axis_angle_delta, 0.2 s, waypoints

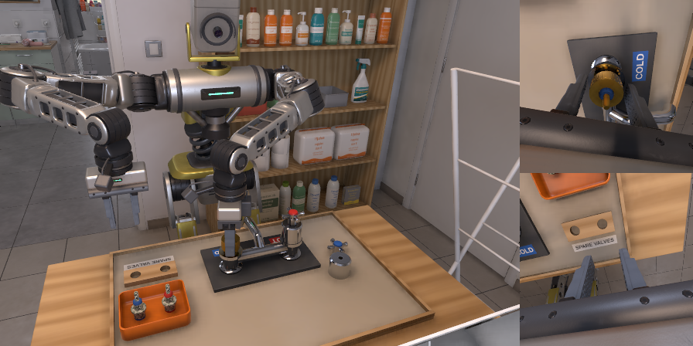R 427 -301 995, 0 0 -100, -1 -100 0, 36. L 490 -87 929, 0 0 -100, -95 32 0, 53. Base. Camera 1138 -274 1437, -84 33 -44, 35 94 2

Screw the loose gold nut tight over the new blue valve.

right position: 0.0 0.0 0.0
left position: 0.0 0.0 0.0; rotation: 0.00 0.00 1.00 12.7; gripper: 1.3
base: 0.0 0.0 0.0
